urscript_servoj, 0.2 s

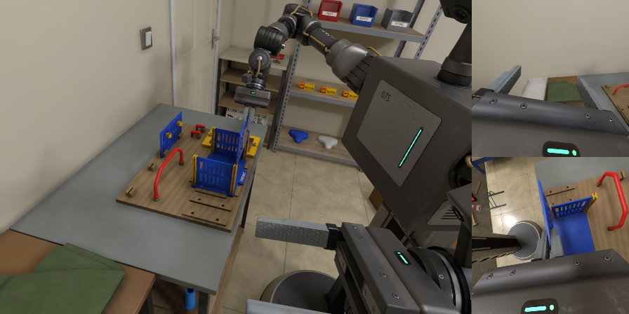R joints 123 65 -122 134 -43 10 -89, 425 -245 232, 18 55 -82, 95 -32 -1, 5. L joints 16 82 12 142 -40 -31 -89, 509 377 448, 97 -24 -7, -25 -90 -36, 110. Torso joints 782. Base. Camera 569 507 653, -13 -80 -58, -99 9 11
servoj([2.1388, 1.1286, -2.1328, 2.3369, -0.7567, 0.1732, -1.5569]) # right
rq_move(243) # right
servoj([0.2804, 1.4320, 0.2121, 2.4735, -0.6961, -0.5438, -1.5476]) # left
rq_move(0) # left
set_torso([0.782])
set_base([0.000, 0.000, 0.0000])

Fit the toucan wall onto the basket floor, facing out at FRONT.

servoj([2.1290, 1.1287, -2.1356, 2.3360, -0.7518, 0.1649, -1.5640]) # right
rq_move(255) # right
set_base([0.000, 0.000, 0.0004])
